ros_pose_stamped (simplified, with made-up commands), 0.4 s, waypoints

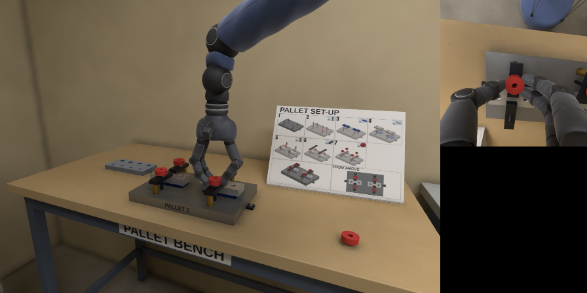R 509 -463 961, 0 0 -100, 25 97 0, 27, tips 0 -26 176, 15 25 177, -15 23 178. Base. Camera -187 -543 1239, 96 10 -26, 10 -99 1
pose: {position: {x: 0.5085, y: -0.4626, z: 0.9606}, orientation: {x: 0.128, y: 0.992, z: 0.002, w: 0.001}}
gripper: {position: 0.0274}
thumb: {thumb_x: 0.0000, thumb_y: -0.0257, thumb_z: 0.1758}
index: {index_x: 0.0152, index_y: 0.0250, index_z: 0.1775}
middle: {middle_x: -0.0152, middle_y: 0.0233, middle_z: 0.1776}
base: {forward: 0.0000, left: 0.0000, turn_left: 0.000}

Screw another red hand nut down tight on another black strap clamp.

pose: {position: {x: 0.5053, y: -0.4613, z: 0.9609}, orientation: {x: 0.499, y: 0.867, z: -0.001, w: -0.001}}
gripper: {position: 0.0124}
thumb: {thumb_x: 0.0000, thumb_y: -0.0100, thumb_z: 0.1701}
index: {index_x: 0.0152, index_y: 0.0144, index_z: 0.1743}
middle: {middle_x: -0.0152, middle_y: 0.0115, middle_z: 0.1736}
